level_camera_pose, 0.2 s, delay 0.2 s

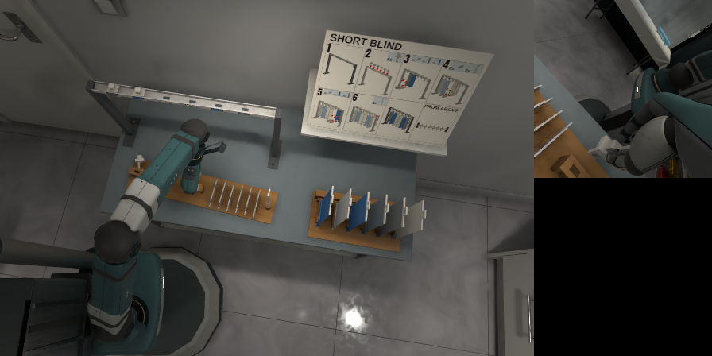R -230 1156 299, -17 98 7, -18 4 -98, 3, tips 15 33 124, 16 58 126, 7 45 65. Base. Camera 1316, 1 96 27, 100 -1 0
R443789325483598507482504402003t500500500i500500500m500500500 B500500500

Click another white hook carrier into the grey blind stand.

R443777331463590523521533408000t501507498i501493498
